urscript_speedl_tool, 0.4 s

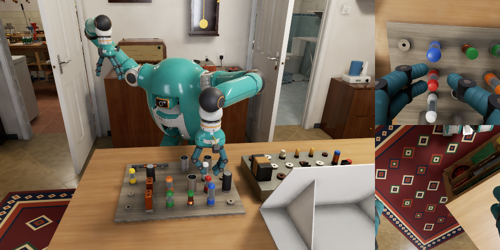R -379 295 1233, 0 100 0, 89 0 -46, 126, tips 0 -75 146, 12 74 147, -12 74 147. L 70 468 686, 1 100 1, -100 1 -9, 22, tips 0 20 146, 12 -19 147, -12 -19 147. Base. Camera 610, 0 41 91, 100 0 0

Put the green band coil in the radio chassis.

speedl(in_tool([0.000, 0.000, 0.000, 0.00, 0.00, 0.00]), a=5) # right
rq_move(0) # right
set_thumb([0.000, 0.000, 0.000]) # right
set_index([0.000, 0.000, 0.000]) # right
set_middle([0.000, 0.000, 0.000]) # right
speedl(in_tool([0.034, 0.138, 0.048, 0.00, 0.00, 0.00]), a=5) # left
rq_move(211) # left
set_thumb([0.000, 0.000, 0.000]) # left
set_index([0.000, 0.000, 0.000]) # left
set_middle([0.000, 0.000, 0.000]) # left
set_base([0.000, 0.000, 0.000])
